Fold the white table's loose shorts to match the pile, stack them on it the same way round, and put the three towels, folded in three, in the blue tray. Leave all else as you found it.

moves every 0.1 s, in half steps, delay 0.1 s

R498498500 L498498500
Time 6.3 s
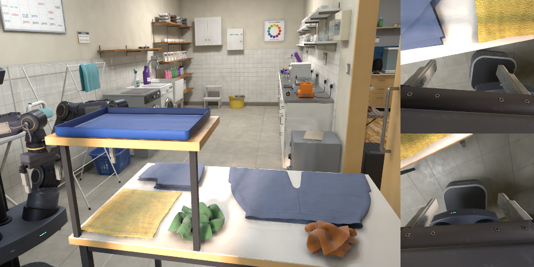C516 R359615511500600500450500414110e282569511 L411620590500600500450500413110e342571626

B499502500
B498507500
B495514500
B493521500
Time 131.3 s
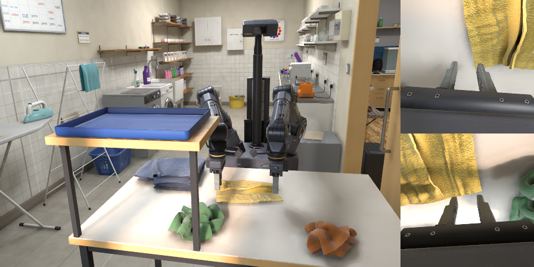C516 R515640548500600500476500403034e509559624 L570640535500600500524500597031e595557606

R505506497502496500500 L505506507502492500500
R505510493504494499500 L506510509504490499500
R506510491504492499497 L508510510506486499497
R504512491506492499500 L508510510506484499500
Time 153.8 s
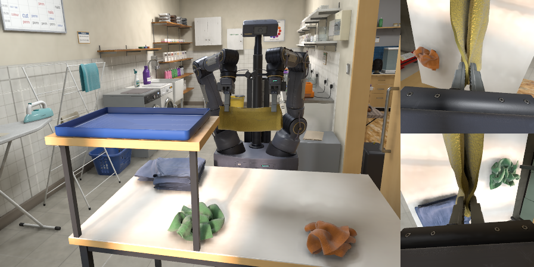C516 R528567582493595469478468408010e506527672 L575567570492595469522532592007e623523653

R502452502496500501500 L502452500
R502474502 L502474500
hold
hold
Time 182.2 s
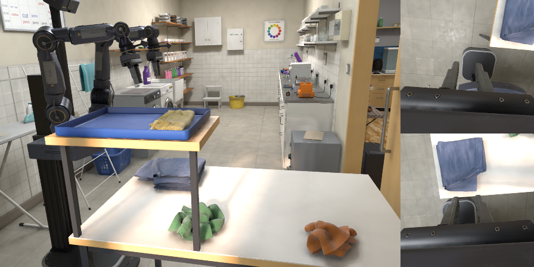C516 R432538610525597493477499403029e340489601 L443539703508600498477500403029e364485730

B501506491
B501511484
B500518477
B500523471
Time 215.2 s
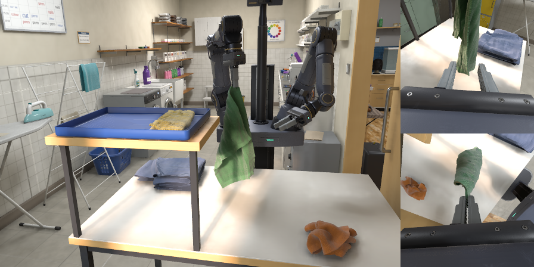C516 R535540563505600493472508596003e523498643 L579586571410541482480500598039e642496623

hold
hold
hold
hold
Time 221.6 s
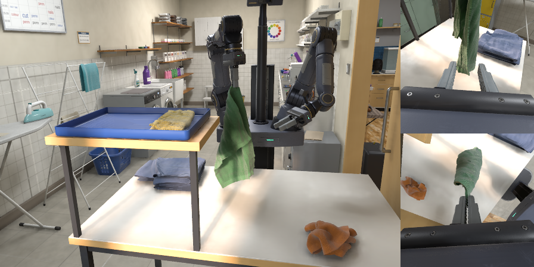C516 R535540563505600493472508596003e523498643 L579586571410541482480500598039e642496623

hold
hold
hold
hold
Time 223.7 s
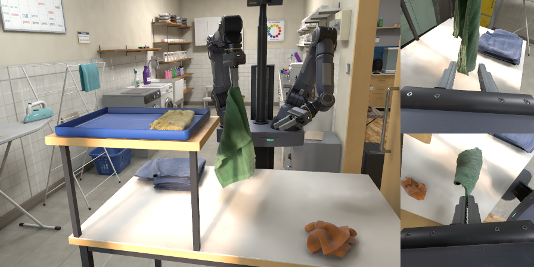C516 R535540563505600493472508596003e523498643 L579586571410541482480500598039e642496623

hold
hold
hold
hold
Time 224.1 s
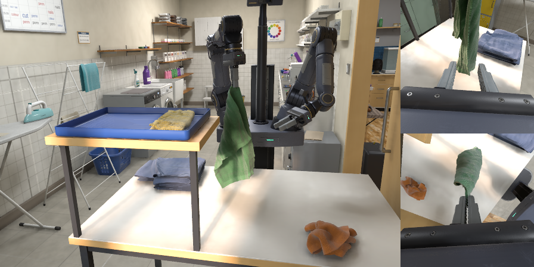C516 R535540563505600493472508596003e523498643 L579586571410541482480500598039e642496623

hold
hold
hold
hold
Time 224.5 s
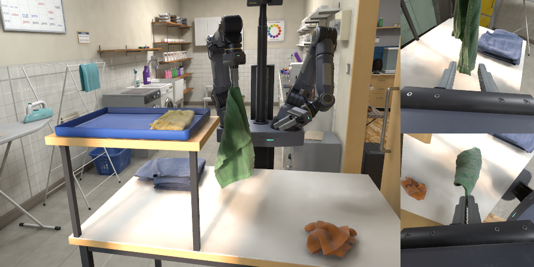C516 R535540563505600493472508596003e523498643 L579586571410541482480500598039e642496623

hold
hold
hold
hold
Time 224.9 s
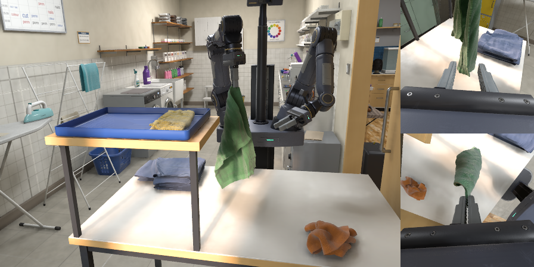C516 R535540563505600493472508596003e523498643 L579586571410541482480500598039e642496623

hold
L489500496
L476500489500500498500
L462500485501500496500
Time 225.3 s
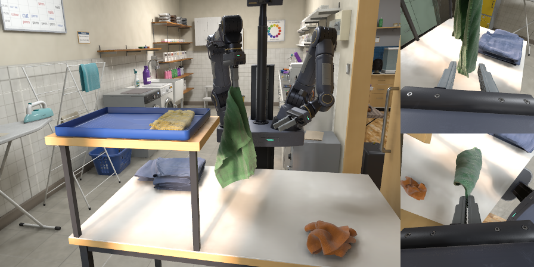C516 R535540563505600493472508596003e523498643 L578586570410541482480500598039e642496622

L459500482501500494497
L457500480501500494500
L457500480499500494500e466506487
L457500480499500494500
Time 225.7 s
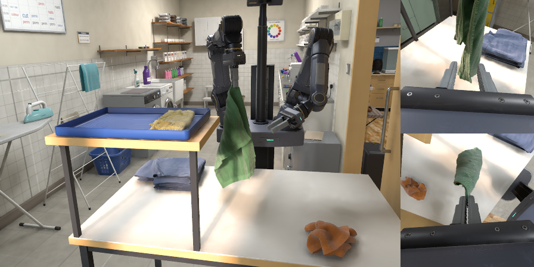C516 R535540563505600493472508596003e524498643 L569586566412544483481500598036e637497620

L457502480501500494496
L457500480
L459500482501500496500
L465500483
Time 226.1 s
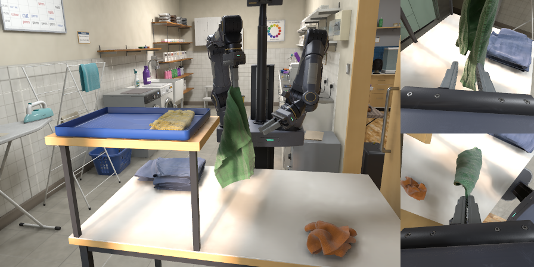C516 R535540563505600493472508596003e523498643 L560587561414548483481500598032e631498617

L470500486501498496500
L483500493
hold
R501498504
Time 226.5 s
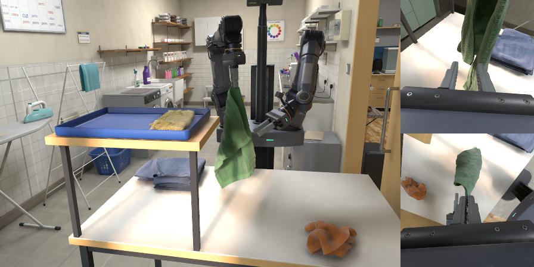C516 R534540563505600493472508596003e523498643 L555587558415550483480500598032e626499616

hold
L500500502
L496504501
L489510502
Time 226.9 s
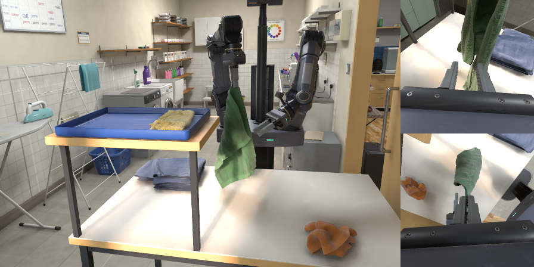C516 R535540563505600493472508596003e523498644 L555587558415550483480500598032e626499616

L483514503
L481518503
L480516500
L478512500
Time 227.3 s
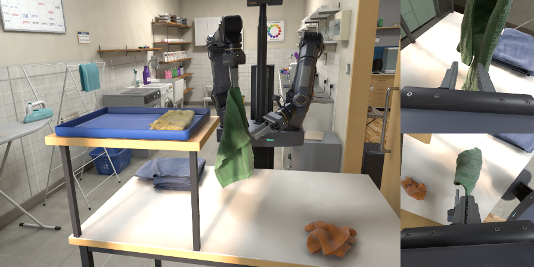C516 R535540563505600493472508596003e523498644 L551591558415550483480500598032e624501614

L475508501
L473506501
L478504500
L482502501
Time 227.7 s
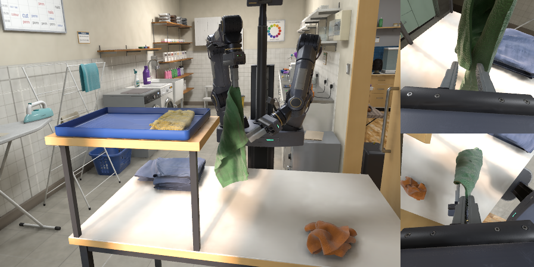C516 R535540563505600493472508596003e523498644 L546593557415550483480500598032e621503611

L490500500
hold
hold
hold
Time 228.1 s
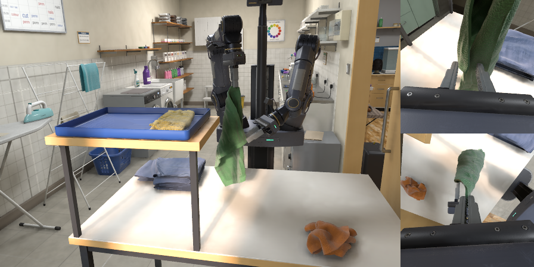C516 R535540563505600493472508596003e523498644 L544593557415550483480500598032e620504611

hold
hold
hold
hold
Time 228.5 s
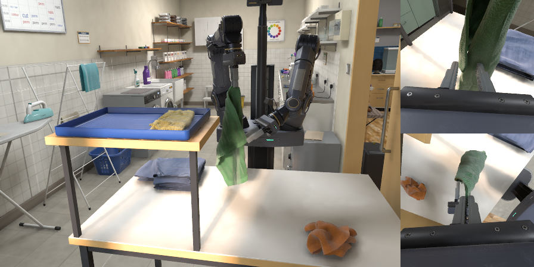C516 R535540563505600493472508596003e523498644 L544593557415550483480500598032e620504611

hold
L499498504500500500497
L499498504500500500509
hold
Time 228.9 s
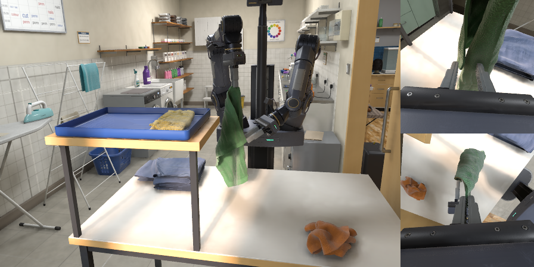C516 R535540563505600493472508596003e523498644 L544593557415550483480500598032e620504611

hold
hold
hold
hold
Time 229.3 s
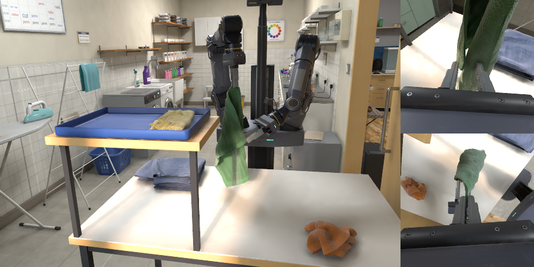C516 R535540563505600493472508596003e523498644 L544593557415550483480500598031e620504611

hold
hold
hold
hold
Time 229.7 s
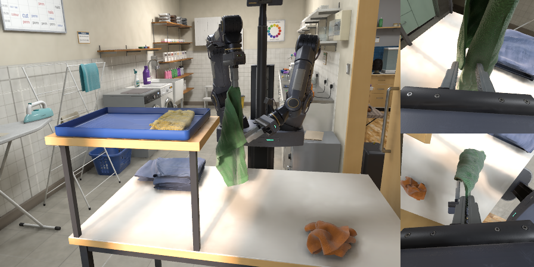C516 R535540563505600493472508596003e523498644 L544593557415550483480500598031e620504611

hold
hold
hold
hold
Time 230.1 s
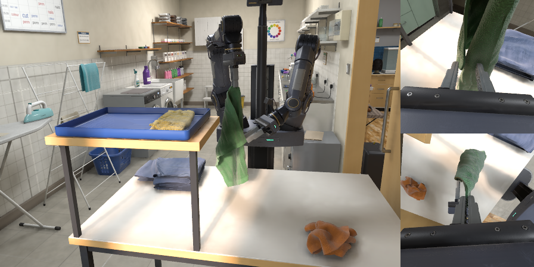C516 R535540563505600493472508596003e523498644 L544593557415550483480500598031e620504611

hold
hold
hold
L498502500498498500497
L497504495498494500506
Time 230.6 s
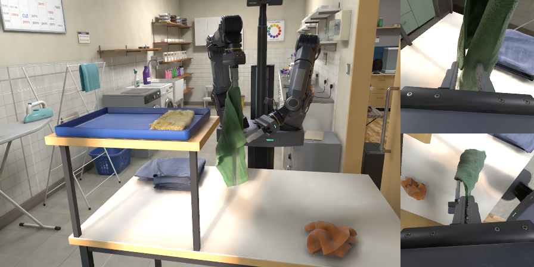C516 R535540563505600493472508596003e523498644 L544593557415550483480500598031e620504611

L493504495500490500500
L491502494500488500504
L491502494500488500500
L493502497500488500497
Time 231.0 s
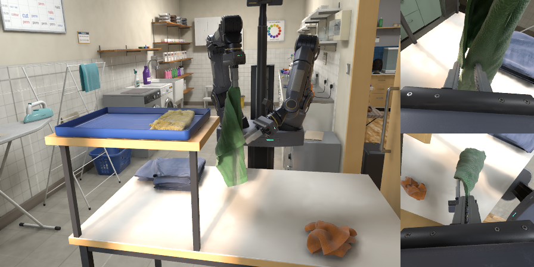C516 R535540563505600493472508596003e523498644 L542594555417550477473500596025e619504611

L494504497500488500500
L496504497500490500500
L498502498
hold
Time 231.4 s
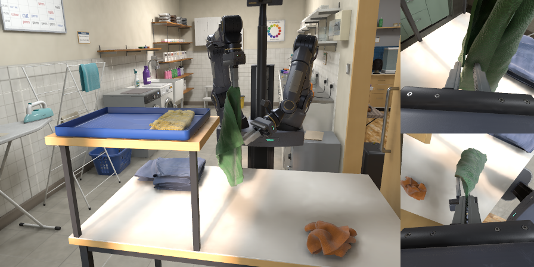C516 R535540563505600493472508596003e523498644 L541595554419550470466500594022e617504611

hold
L500498502500500500503
hold
hold
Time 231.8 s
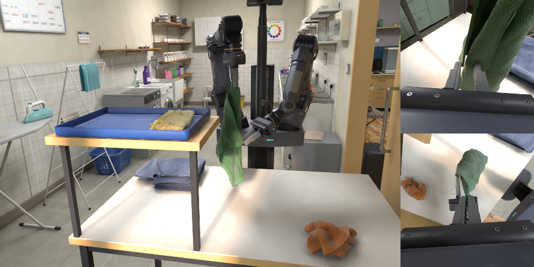C516 R535540563505600493472508596003e523498644 L541595554419550470466500594022e617504611

hold
L502500502500500500497
L504498503
L505496505498500500509
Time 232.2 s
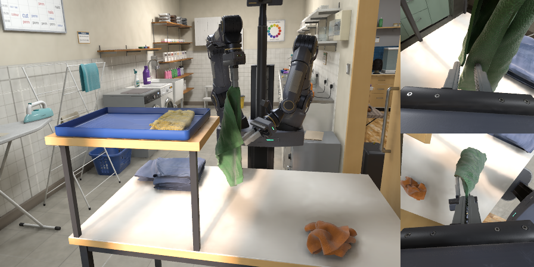C516 R535540563505600493472508596003e523498644 L541595554419550470466500594025e617504611

L509492506
L515488507500498502500
L521486508
L522486510500498502500
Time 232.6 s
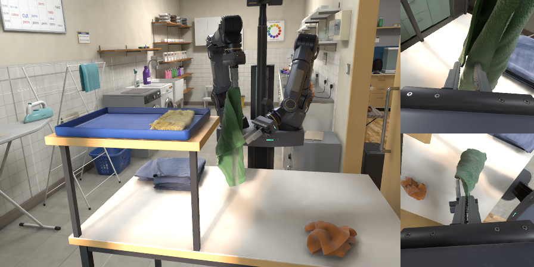C516 R535540563505600493472508596003e523498644 L543594555419549469465500594024e619503612

L522484510
L521484510500500502500
L521484510499500504500
L518484512
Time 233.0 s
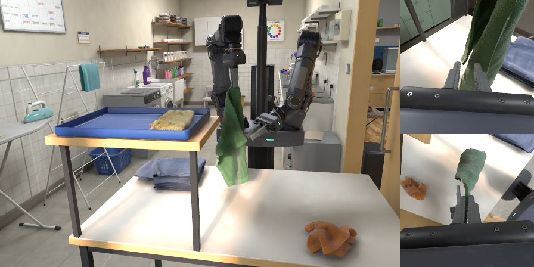C516 R535540563505600493472508596003e523498644 L548591557418548469464500593024e623500615

L515480509498500502500
L511476508
L507474507
L503472507
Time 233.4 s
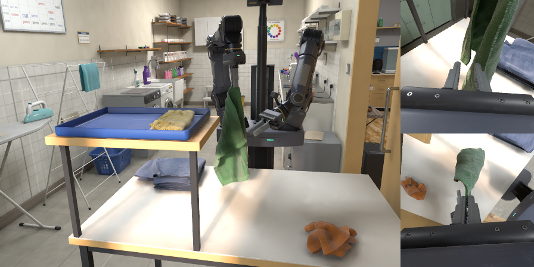C516 R535540563505600493472508596003e523498643 L551586558418547468464500593024e626498617

L501474506
L499474506
L497472504
L497472504
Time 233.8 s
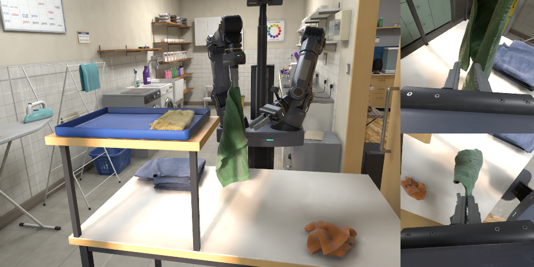C516 R535540563505600493472508596003e523498643 L551581559418547468464500593024e629496621

L497474504
L499480506
L499486504
hold
